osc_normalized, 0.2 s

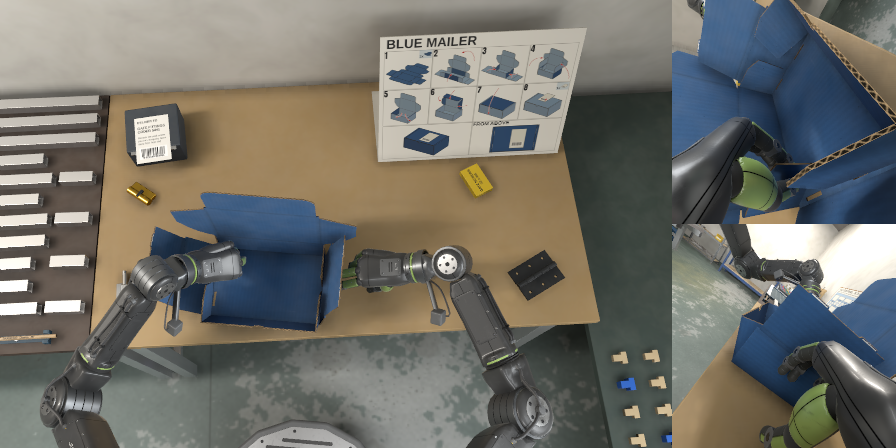R 503 -96 51, -2 44 -90, -7 89 44, 62, tips 15 8 125, 24 86 125, 6 85 125, -10 40 66, -21 39 60. L 535 175 42, 45 7 -89, -16 99 0, 0, tips 16 -35 125, 23 -50 125, 6 -47 122, -10 -43 56, -22 -42 51. Base. Camera 176 -85 1290, 35 3 -94, 8 -100 0

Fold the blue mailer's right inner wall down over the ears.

[-0.014, 0.051, 0.003, 0.001, 0.002, -0.010, -0.30, 0.000, 0.000, 0.000, 0.000, 0.000, 0.000, 0.000, 0.000, 0.000, 0.000, 0.000, 0.000, 0.000, 0.000, 0.000, 0.000, 0.000, 0.000, 0.000, 0.000, 0.000, 1.00, 0.009, 0.002, -0.002, 0.000, 0.000, 0.000, 0.000, 0.000, 0.000, 0.000, 0.000, 0.000, 0.000, 0.000, 0.000, 0.000, 0.000, 0.000]
